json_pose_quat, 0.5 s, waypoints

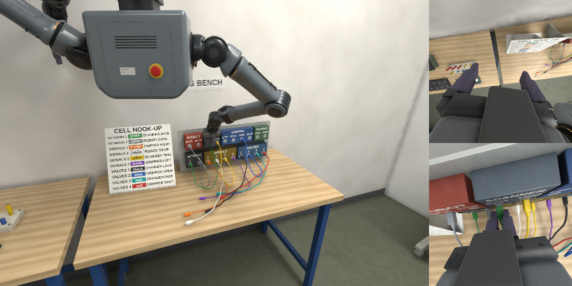R 381 -207 212, 48 18 -86, 34 -94 0, 15. L 242 438 684, 10 -2 -99, 2 -100 2, 94. Base. Camera -850 -263 714, 93 2 -38, 2 -100 0
{"right": {"position": [0.381, -0.207, 0.212], "rotation": [0.047, -0.949, -0.166, -0.263], "gripper": 0.015}, "left": {"position": [0.242, 0.438, 0.684], "rotation": [0.008, 0.999, 0.009, 0.051], "gripper": 0.094}, "base": [0.000, 0.000, 0.000]}

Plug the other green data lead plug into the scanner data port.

{"right": {"position": [0.397, -0.200, 0.212], "rotation": [0.049, -0.950, -0.166, -0.261], "gripper": 0.000}, "left": {"position": [0.243, 0.438, 0.685]}}
